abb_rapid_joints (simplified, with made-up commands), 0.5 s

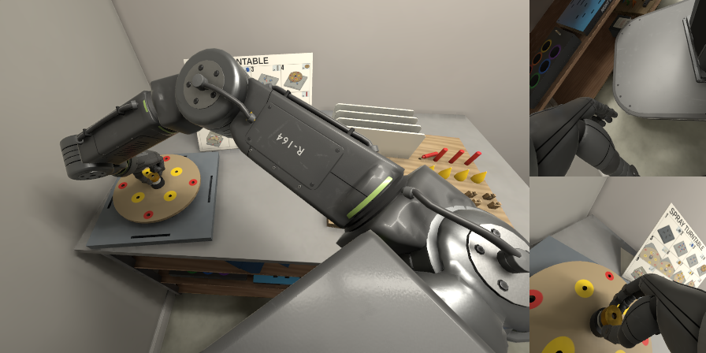R joints 102 -11 -127 63 86 -80 122, 584 30 920, -1 -1 -100, 67 -74 0, 22, tips 14 20 105, 20 55 105, 6 54 104, -8 36 47, -18 35 43. L joints 13 35 -105 61 -12 -19 64, 110 258 431, -30 35 -89, -57 68 46, 81, tips 13 10 103, 18 -89 104, 3 -90 105, -11 -90 102, -24 -88 86. Torso joints 713. Base. Head -32 52. Camera 116 -38 1376, 52 -33 -79, -53 -85 0
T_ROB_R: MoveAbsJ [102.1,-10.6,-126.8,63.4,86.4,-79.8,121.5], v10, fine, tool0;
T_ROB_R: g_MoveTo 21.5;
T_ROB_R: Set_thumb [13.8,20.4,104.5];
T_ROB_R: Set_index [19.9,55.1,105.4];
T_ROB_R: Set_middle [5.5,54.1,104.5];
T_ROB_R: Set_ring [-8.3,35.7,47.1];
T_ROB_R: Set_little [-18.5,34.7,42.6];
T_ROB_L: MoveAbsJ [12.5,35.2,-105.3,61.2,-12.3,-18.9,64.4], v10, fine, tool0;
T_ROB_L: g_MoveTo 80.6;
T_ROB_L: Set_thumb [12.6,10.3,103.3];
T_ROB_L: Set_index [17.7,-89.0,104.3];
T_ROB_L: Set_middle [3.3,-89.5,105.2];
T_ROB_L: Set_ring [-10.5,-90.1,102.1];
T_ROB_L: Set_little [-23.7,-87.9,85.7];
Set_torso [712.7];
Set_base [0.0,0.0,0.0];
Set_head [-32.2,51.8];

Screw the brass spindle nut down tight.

T_ROB_R: MoveAbsJ [103.6,-16.3,-133.4,56.6,97.5,-80.9,125.2], v60, fine, tool0;
T_ROB_R: g_MoveTo 6.7;
T_ROB_R: Set_thumb [15.0,35.7,100.4];
T_ROB_R: Set_index [18.8,45.7,102.7];
T_ROB_R: Set_middle [5.4,50.0,102.9];
T_ROB_R: Set_ring [-8.4,35.0,47.6];
T_ROB_R: Set_little [-18.0,34.4,42.8];
T_ROB_L: MoveAbsJ [12.5,35.2,-105.3,61.3,-12.3,-19.1,64.4], v10, fine, tool0;
